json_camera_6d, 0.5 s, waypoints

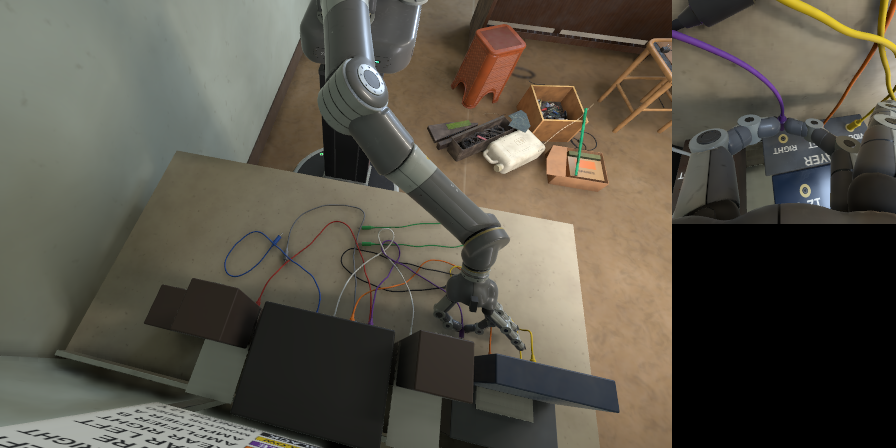R 327 271 796, 5 88 47, 96 10 -28, 4, tips 0 -17 159, 30 120 161, 0 10 162, -30 123 158. Base. Camera 863, 0 -43 -90
{"arm": {"position": [0.327, 0.271, 0.796], "rotation": [0.288, -0.465, 0.837, 0.956, 0.097, -0.275], "gripper": 0.004, "thumb": [0.000, -0.017, 0.159], "index": [0.030, 0.120, 0.161], "middle": [0.000, 0.010, 0.162], "ring": [-0.030, 0.123, 0.158]}, "base": [0.000, 0.000, 0.000]}

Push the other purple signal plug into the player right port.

{"arm": {"position": [0.321, 0.301, 0.779], "rotation": [0.290, -0.465, 0.836, 0.956, 0.098, -0.277], "gripper": 0.000, "thumb": [0.000, -0.008, 0.154], "index": [0.030, 0.125, 0.155], "middle": [0.000, -0.003, 0.154], "ring": [-0.030, 0.123, 0.158]}, "base": [0.000, 0.000, -0.001]}
